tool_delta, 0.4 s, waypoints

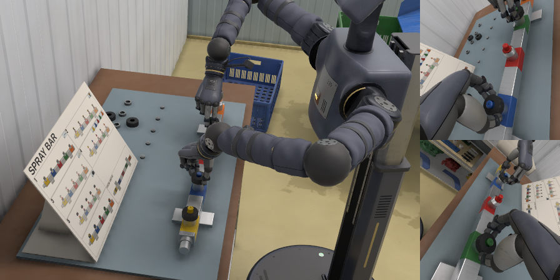R 60 957 1487, 0 100 0, -22 0 -97, 34, tips 15 22 124, 25 72 125, 7 71 125, -10 42 57, -22 42 51. L 22 957 1206, 0 100 0, 54 0 -84, 34, tips 16 -20 124, 23 -68 125, 5 -69 125, -10 -41 57, -22 -41 52. Camera 1063, 3 57 82, 100 -5 0

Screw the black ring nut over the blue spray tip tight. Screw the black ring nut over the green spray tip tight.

R501500500501501561485t503522494i498488497m500488496r500500500l501499501 L501501500500500562485t500478494i499512497m500511496r499498498l500499499
